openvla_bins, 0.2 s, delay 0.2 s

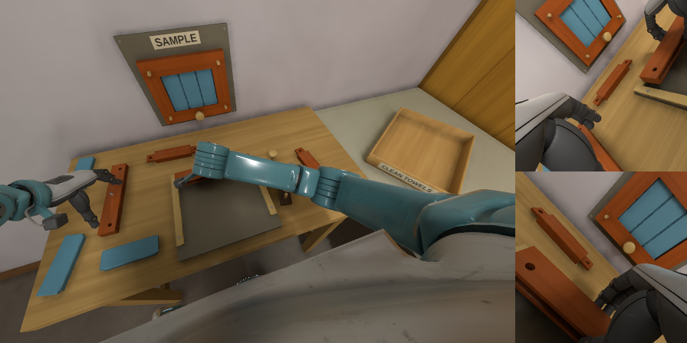R -141 -13 600, 2 48 88, -32 -83 46, 37, tips 16 20 124, 21 71 125, 4 72 125. L -387 75 470, 0 57 82, 0 82 -57, 96, tips 15 12 123, 21 -106 124, 4 -106 125. Base. Camera 1402, 0 -57 -82

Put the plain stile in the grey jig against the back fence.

128 132 134 129 128 128 60 128 128 128 128 128 128 128 128 128 128 128 128 128 128 128 255 128 128 128 128 128 128 128 128 128 128 128 128
